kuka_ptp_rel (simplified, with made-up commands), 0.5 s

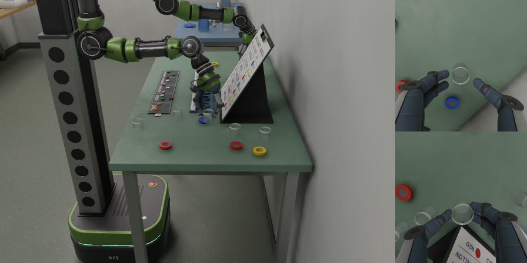R joints 6 -6 101 -23 -61 -144, 477 -301 76, 0 -1 -100, -80 60 0, 29, tips 0 -23 145, 12 24 146, -12 23 146. L joints 6 25 58 -22 -49 -145, 671 314 66, 0 0 -100, 85 53 0, 44, tips 0 31 145, 12 -30 147, -12 -30 147. Torso joints 795. Base. Camera 500 -1462 655, -5 87 -49, 100 4 -2

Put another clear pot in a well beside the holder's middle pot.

R: PTP_REL {A1 -17.98, A2 -0.13, A3 0.12, A4 -5.15, A5 -4.41, A6 9.41}
R: GRIP(14.1)
L: PTP_REL {A1 -0.01, A2 0.06, A3 -0.12, A4 -0.02, A5 0.04, A6 0.03}
L: GRIP(44.1)
